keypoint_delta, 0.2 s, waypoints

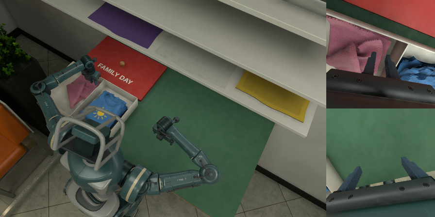R 68 1241 517, 3 100 9, 81 3 -59, 101. L -386 1338 939, 0 100 0, 90 0 -44, 23. Base. Camera 1420, 5 87 49, 100 -5 0

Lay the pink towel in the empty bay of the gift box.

R500500500499500499501500501 L497492499498500502497500502 B500500500
